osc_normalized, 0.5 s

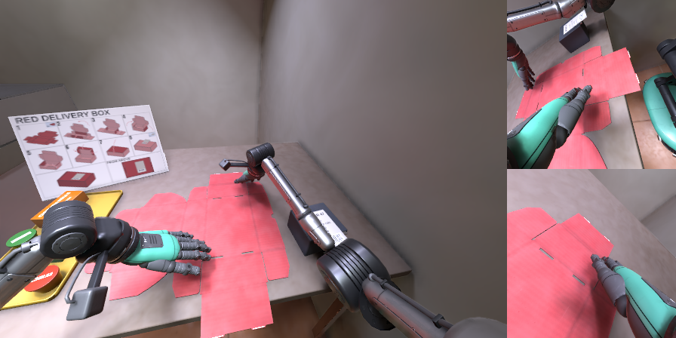R 621 -97 835, -24 -1 -97, 97 6 -24, 31, tips 56 104 74, 27 143 97, 5 156 98, -17 145 98, -40 123 85. L 360 138 870, -8 19 -98, -41 89 21, 29, tips 56 -104 74, 27 -143 97, 5 -153 101, -17 -145 98, -40 -123 85. Base. Head -10 26. Camera 160 -16 1285, 81 -16 -57, -18 -98 3

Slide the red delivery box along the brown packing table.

[0.000, 0.001, -0.002, 0.000, 0.000, 0.000, 0.38, 0.000, 0.000, 0.000, 0.000, 0.000, 0.000, 0.001, -0.011, 0.017, 0.000, 0.000, 0.000, 0.000, 0.000, 0.000, 0.295, -0.283, -0.113, -0.123, -0.091, 0.537, 0.39, 0.000, 0.000, 0.000, 0.000, 0.000, 0.000, 0.000, 0.000, 0.000, 0.000, 0.000, 0.000, 0.000, 0.000, 0.000, 0.000, 0.000, 0.000, 0.000, 0.000]
